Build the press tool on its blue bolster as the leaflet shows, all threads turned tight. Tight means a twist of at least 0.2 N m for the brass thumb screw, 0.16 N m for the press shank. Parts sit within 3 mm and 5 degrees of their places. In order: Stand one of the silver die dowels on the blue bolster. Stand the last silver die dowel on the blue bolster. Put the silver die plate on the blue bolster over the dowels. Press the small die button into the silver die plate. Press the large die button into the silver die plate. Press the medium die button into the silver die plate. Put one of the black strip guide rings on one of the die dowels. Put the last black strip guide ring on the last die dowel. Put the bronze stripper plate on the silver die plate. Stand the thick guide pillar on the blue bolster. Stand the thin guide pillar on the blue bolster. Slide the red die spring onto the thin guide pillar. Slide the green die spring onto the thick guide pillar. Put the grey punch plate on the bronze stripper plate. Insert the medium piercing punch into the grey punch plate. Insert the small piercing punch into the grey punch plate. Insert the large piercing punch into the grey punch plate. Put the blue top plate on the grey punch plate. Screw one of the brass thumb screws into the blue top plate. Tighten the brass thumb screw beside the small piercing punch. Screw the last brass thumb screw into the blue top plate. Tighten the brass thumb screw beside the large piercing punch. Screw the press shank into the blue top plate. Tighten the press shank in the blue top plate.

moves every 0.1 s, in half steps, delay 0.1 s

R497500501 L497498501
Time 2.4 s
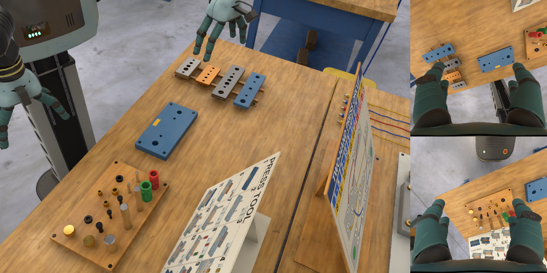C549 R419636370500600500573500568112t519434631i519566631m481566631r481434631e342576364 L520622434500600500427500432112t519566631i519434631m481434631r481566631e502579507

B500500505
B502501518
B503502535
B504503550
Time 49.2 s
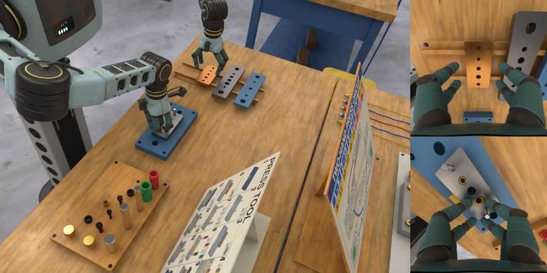C549 R479691423501600500546500411023t519481631i519520631m481513629r481487629e432611368 L519688500500600500590500457066t519541631i519459632m481459631r481541630e485610565

R498490499t500499500i500501500m500506502r500494502
R498490499i500499500
Ri500498500
Rm500502500r500498500
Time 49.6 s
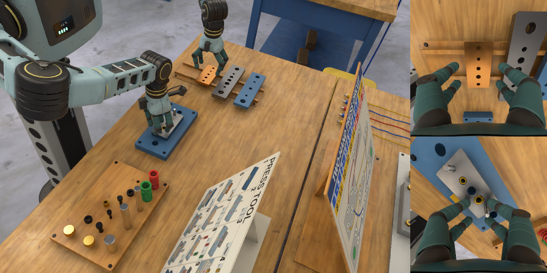C549 R479690423501600500546500411027t519479631i519522631m481520631r481480631e432610368 L519688500500600500590500457066t519541631i519459632m481459631r481541631e485610565

Rm500501500
Rr500499500
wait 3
R496498499
hold
hold
R496486499
R497470497
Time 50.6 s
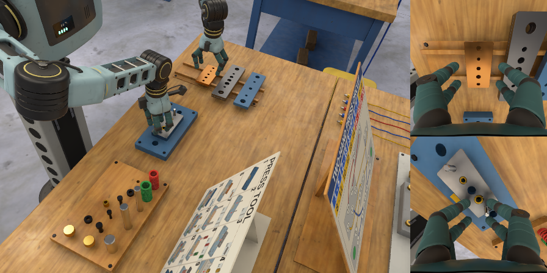C549 R479689423501600500546500411026t519479631i519521631m481521631r481479631e432610368 L519688500500600500590500457066t519541631i519459632m481459631r481541631e485610565

R494452492500502500500
R489442482500506500500t500501500i500498500e483464486
R475456459499514502500t500504499i500493498m500494499r500506499e467472471
R461478431499524502500t500501500i500499500m500500501r500500501e445480454
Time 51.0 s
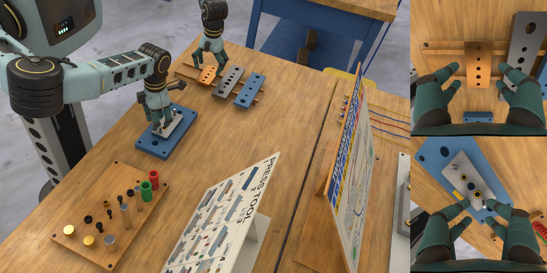C549 R479682422501600500545499411025t519479631i519520631m481521631r481479631e431607366 L519688500500600500590500457066t519541631i519459632m481459631r481541630e485610565

R447498402499534502500t500504499i500495499m500495499r500505499
R436508382500542500500t500499500i500502500m500501500r500499500
R429512369500546500500i500502500m500501500
R425512364500548500500
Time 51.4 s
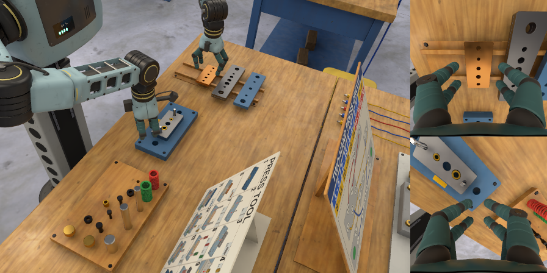C549 R471681407501600500528500404020t519482631i519517630m481518631r481482631e420605358 L519688500500600500590500457066t519541631i519459632m481459631r481541631e485610565

R423514363499548502500
R423512363499548502500
R425514364499548502500e375510472
R425512362499548502500e376510481 Le504494493
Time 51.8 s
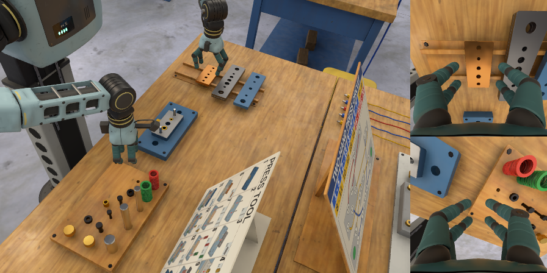C549 R460683386501600500503500400023t519480631i519519631m481519631r481481631e400606348 L519688500500600500590500457066t519541631i519459632m481459631r481541630e485610565

R429512369499548502500
R433512379499544502500
R446510404499534502500
R459508429497524501500
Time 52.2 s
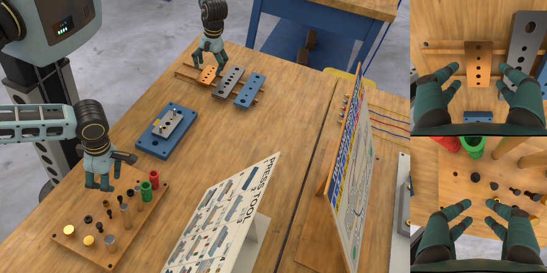C549 R451685368501600501481501402023t519480631i519520631m481519631r481481631e381608345 L519688500500600500590500457066t519541631i519459632m481459631r481541631e485609565

R477506459497514501500
R488506479
R495506494
R496504499
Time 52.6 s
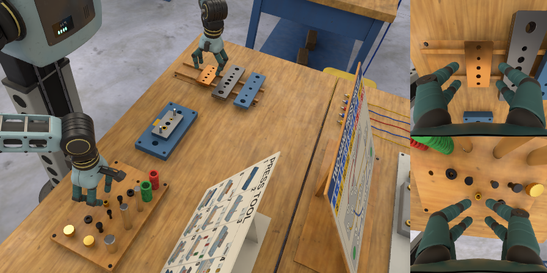C549 R447686359500600500471500404023t519480631i519520631m481519631r481481631e374610346 L519688500500600500590500457066t519541631i519459632m481459631r481541630e485609565

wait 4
R499500502
hold
R501500503
hold
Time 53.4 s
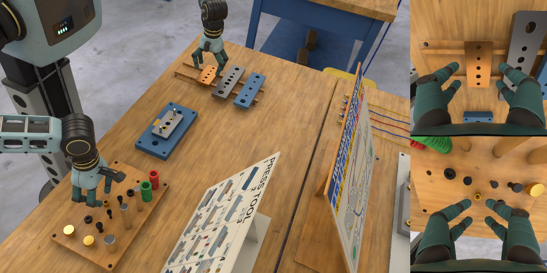C549 R446687359500600500471500404023t519480631i519520631m481519631r481481631e374610346 L519688500500600500590500457066t519541631i519459632m481459631r481541631e485609565

R499498502
hold
hold
R497506501
R497516501
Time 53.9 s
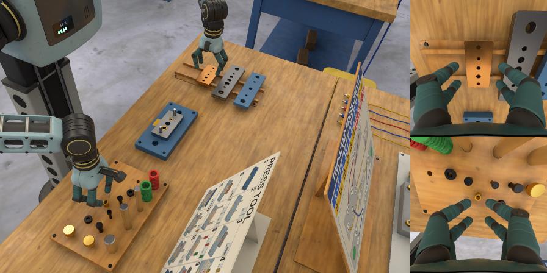C549 R447687359500600500471500404023t519480631i519520631m481519631r481481631e375610346 L519688500500600500590500457066t519541631i519459632m481459631r481541631e485609565

R497530501
R497540501
R497538501
R497528501t500505500i500496500m500495500r500504500
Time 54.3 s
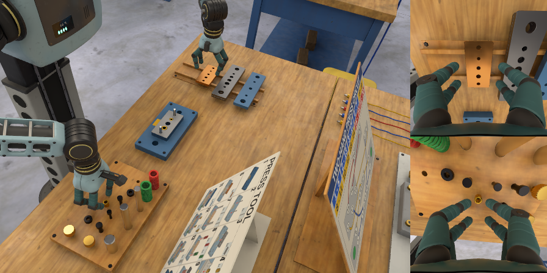C549 R447691359500600500471500404023t519480631i519520631m481519631r481481631e376611346 L519688500500600500590500457066t519541631i519459632m481459631r481541630e485609565

R497516501t500509500
Rt500504500
Rt500504500i500496500m500495500r500504500
Rt500503500i500496500m500496500r500504500
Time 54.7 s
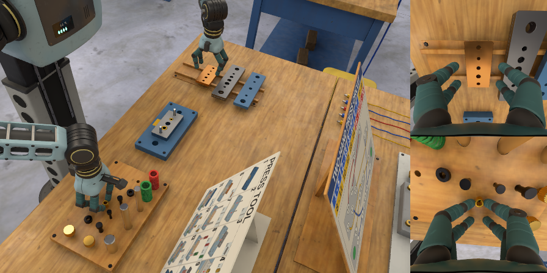C549 R447694359500600500471500404013t519486631i519516631m481515631r481484631e377611345 L519688500500600500590500457066t519541631i519459632m481459631r481541631e485609565

Ri500496500r500504500
Rt500501500i500499500r500501500
Rt500503498i500494497m500495497r500504498
R500498500t500504498i500492497m500493497r500506498
R500488500t500506498i500491497m500493498r500506498
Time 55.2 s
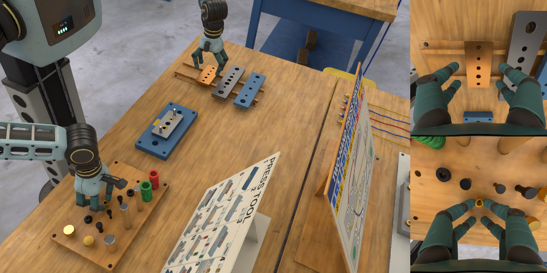C549 R447694359500600500471500404011t519488631i519515631m481511630r481488630e376611345 L519688500500600500590500457066t519541631i519459632m481459631r481541630e485609565

R499474502
R501452504500498500500
R503434509500492500500m500498499
R515438528498474499500t500505498
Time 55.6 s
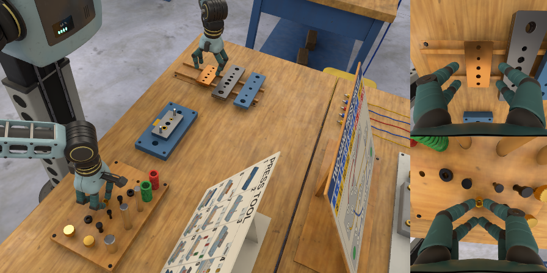C549 R447691359500600500471500404010t519489631i519514631m481506629r481492629e376611346 L519688500500600500590500457066t519541631i519459632m481459631r481541630e485609565

R527450548496452499500e530480499
R539470569492432498500e559480497
R548480582492418498500e573478500
R552488589490412499500
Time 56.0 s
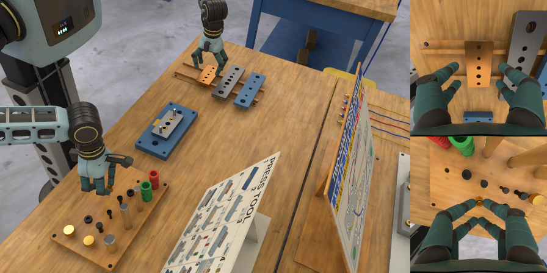C549 R450683365501600498491498400010t519489631i519514631m481506629r481492629e379608345 L519688500500600500590500457066t519541631i519459632m481459631r481541630e485610565

R553492592490408499500
R553490592489406501500
R553490592489406501500
R555490594489406503500e604484528
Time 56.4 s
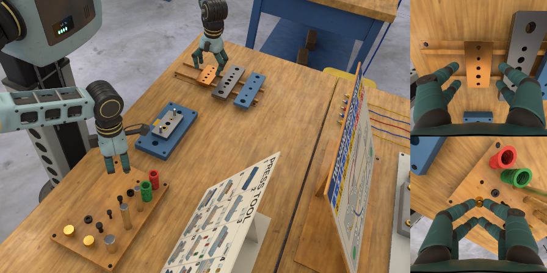C549 R459681379503600493538493408010t519489631i519514631m481506629r481492629e393606346 L519688500500600500590500457066t519541631i519459632m481459631r481541631e485609565

R555492594489406503500e606482537
R555492594488406505500e604482543
R553492592488406505500e600484550
R553490592487408507500
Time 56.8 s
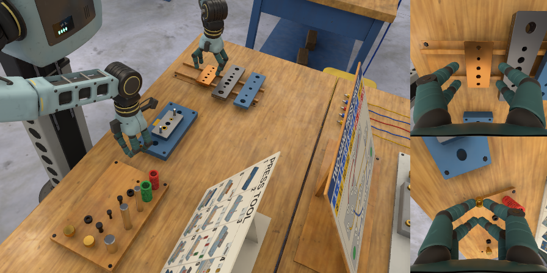C549 R466680391505599489574489433010t519489631i519514631m481506629r481492629e409603351 L519688500500600500590500457066t519541631i519459632m481459631r481541631e485609565

R553490592487408507500
R555490592487408509500
R555492594485408508500
R553494594484408510500
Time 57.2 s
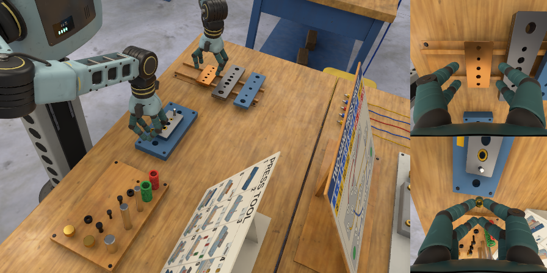C549 R476679407508599485598490484010t519489631i519514631m481506629r481492629e424601361 L519688500500600500590500457066t519541631i519459632m481459631r481541631e485610565

R551498591484410510500
R544512581486420510500
R536528566489434507500
R524538543492454504500
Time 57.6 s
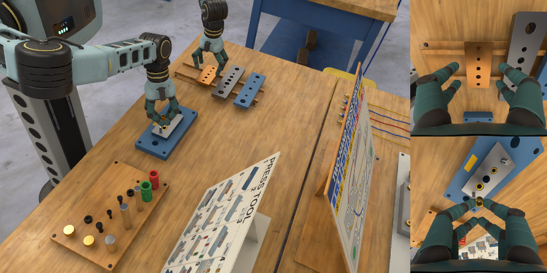C549 R485679421510598481595497531010t519489631i519514631m481506629r481492629e436601373 L519688500500600500590500457066t519541631i519459632m481459631r481541630e485610565

R514542523
R503534509498488499500
R499524502
R497516501
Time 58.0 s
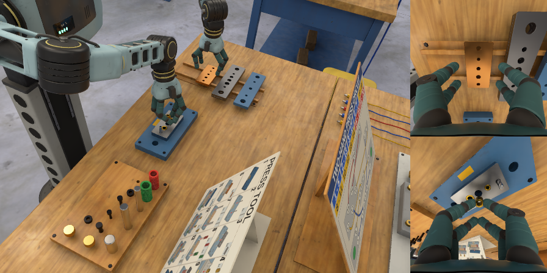C549 R488685427512597479587500549010t519489631i519514631m481506629r481492629e440604379 L519688500500600500590500457066t519541631i519459632m481459631r481541631e485610565

R498510499
R496508499
hold
R496502499
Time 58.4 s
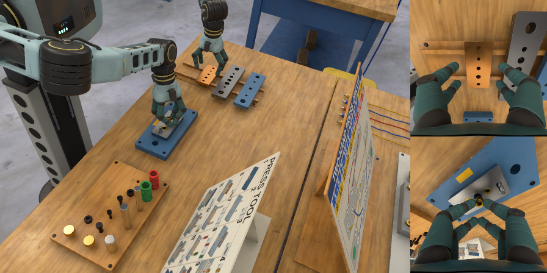C549 R488687427512597479587500550010t519489631i519514631m481506629r481492629e441606380 L519688500500600500590500457066t519541631i519459632m481459631r481541631e485610565

hold
R498500499
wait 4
R496498499
R495498496
hold
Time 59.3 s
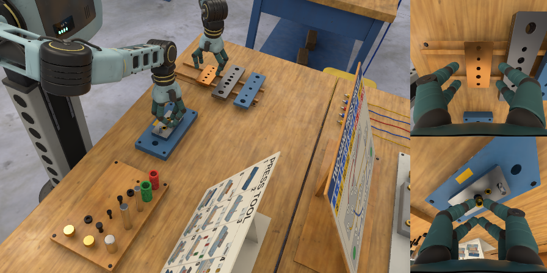C549 R488687427512597479587500550010t519489631i519514631m481506629r481492629e441606380 L519688500500600500590500457066t519541631i519459632m481459631r481541630e485610565

hold
hold
hold
R496502501494500498500
R496504501489500496500
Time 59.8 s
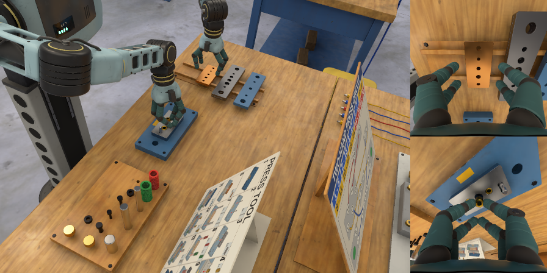C549 R488687426512597479587500550010t519489631i519514631m481506629r481492629e440606379 L519688500500600500590500457066t519541631i519459632m481459631r481541631e485610565

R496506501
R496506501
R495504503
R493504502500500500500
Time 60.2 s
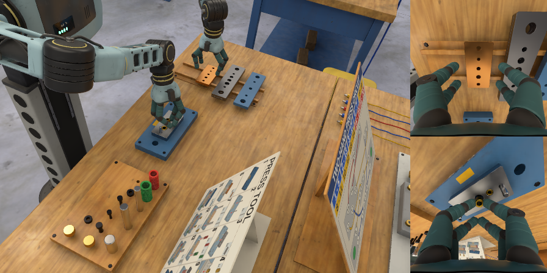C549 R488688427514596475587501550010t519489631i519514631m481506629r481492629e442606381 L519688500500600500590500457066t519541631i519459632m481459631r481541631e485610565

R496504499511500505500
R499504496521500513500
R503506490530500518500
R503506490532500518500
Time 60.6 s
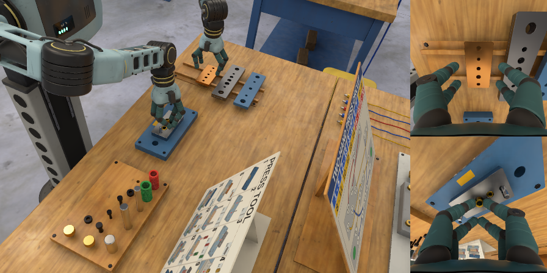C549 R487689427511597478587501550010t519489631i519514631m481506629r481492629e441607380 L519688500500600500590500457066t519541631i519459632m481459631r481541630e485610565

R501506490527500515500t500504499i500490496
R500504494t500503499i500493497r500502499
R497502497509500505500t500501500i500498500m500499500r500501500
Rt500499500i500502500m500501500r500499500
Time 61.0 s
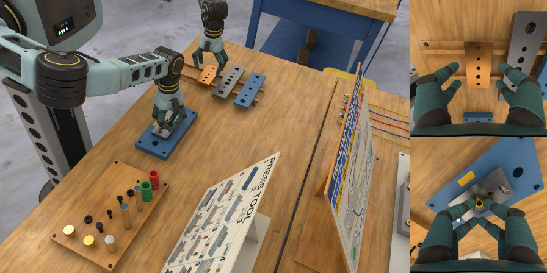C549 R488690426502600493586502550010t519488631i519514631m481506629r481492629e439610376 L519688500500600500590500457066t519541631i519459632m481459631r481541630e485610565

Rt500497500i500504500m500503500r500497500
Rt500495500i500505500m500505500r500495500
R498498499t500494500i500507500m500510501r500492501
R498496499i500505500m500510502r500492501
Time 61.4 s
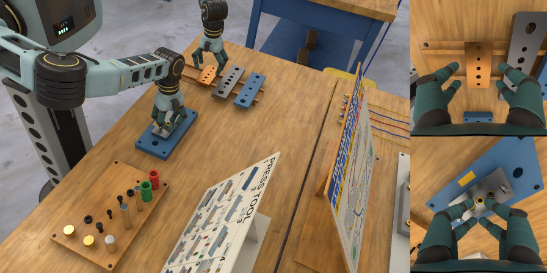C549 R488690426501600494586502550018t519484631i519518631m481509629r481488629e438610375 L519688500500600500590500457066t519541631i519459632m481459631r481541630e485610565

R498492499m500508502r500494501
R498490499i500498500m500505501r500496501
R498490499
hold
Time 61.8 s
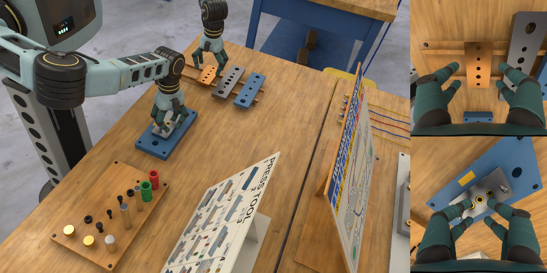C549 R488689426501600494586502550024t519481631i519521631m481518631r481482631e438610375 L519688500500600500590500457066t519541631i519459632m481459631r481541630e485610565

Rm500501500
hold
hold
R496486499
R495470496501502498500
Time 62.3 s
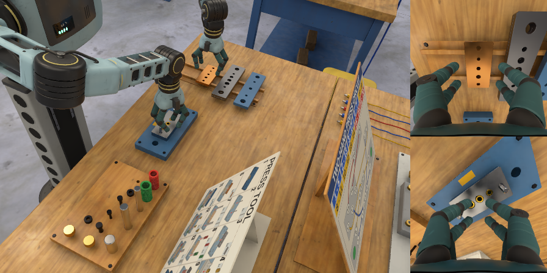C549 R488689426501600494586502550022t519481631i519519631m481519631r481481631e438609375 L519688500500600500590500457066t519541631i519459632m481459631r481541631e485610565

R490452486503510499500
R481442473502522501500t500497500i500503500m500503500r500497500
R465454450504544501500e460470454
R451474428503566503500
